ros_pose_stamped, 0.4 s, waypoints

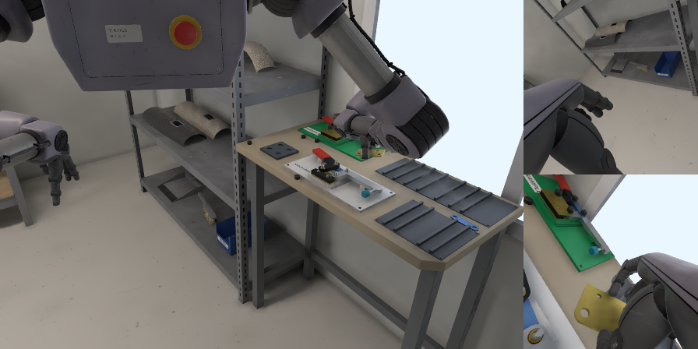R 353 -536 83, 0 -11 -99, 80 -59 6, 27, tips 16 18 109, 23 75 110, 5 45 63, -12 43 56, -28 40 51. L 180 300 116, 0 0 -100, -100 0 0, 96, tips 15 12 123, 26 -105 124, 5 -106 125, -16 -106 122, -40 -102 103. Base. Camera -709 -104 628, 87 -8 -49, -9 -100 0
right_pose: {position: {x: 0.3528, y: -0.5365, z: 0.0827}, orientation: {x: 0.892, y: 0.449, z: -0.026, w: 0.046}}
right_gripper: {position: 0.0266}
right_thumb: {thumb_x: 0.0157, thumb_y: 0.0182, thumb_z: 0.1087}
right_index: {index_x: 0.0234, index_y: 0.0749, index_z: 0.1101}
right_middle: {middle_x: 0.0050, middle_y: 0.0447, middle_z: 0.0631}
right_ring: {ring_x: -0.0118, ring_y: 0.0434, ring_z: 0.0562}
right_little: {little_x: -0.0277, little_y: 0.0399, little_z: 0.0509}
left_pose: {position: {x: 0.1795, y: 0.3003, z: 0.1157}, orientation: {x: 0.708, y: -0.707, z: -0.001, w: 0.001}}
left_gripper: {position: 0.0960}
left_thumb: {thumb_x: 0.0150, thumb_y: 0.0120, thumb_z: 0.1231}
left_index: {index_x: 0.0259, index_y: -0.1054, index_z: 0.1244}
left_middle: {middle_x: 0.0050, middle_y: -0.1062, middle_z: 0.1253}
left_ring: {ring_x: -0.0161, ring_y: -0.1063, ring_z: 0.1217}
left_little: {little_x: -0.0397, little_y: -0.1020, little_z: 0.1032}
base: {forward: 0.0000, left: 0.0000, turn_left: 0.000}

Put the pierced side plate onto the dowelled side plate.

right_pose: {position: {x: 0.3533, y: -0.5040, z: 0.0823}, orientation: {x: 0.702, y: 0.711, z: -0.001, w: 0.033}}
right_gripper: {position: 0.0115}
right_thumb: {thumb_x: 0.0166, thumb_y: 0.0244, thumb_z: 0.1076}
right_index: {index_x: 0.0225, index_y: 0.0681, index_z: 0.1077}
right_middle: {middle_x: 0.0050, middle_y: 0.0447, middle_z: 0.0630}
right_ring: {ring_x: -0.0117, ring_y: 0.0434, ring_z: 0.0561}
right_little: {little_x: -0.0275, little_y: 0.0401, little_z: 0.0517}
left_pose: {position: {x: 0.1799, y: 0.2999, z: 0.1157}, orientation: {x: 0.708, y: -0.707, z: -0.001, w: 0.000}}
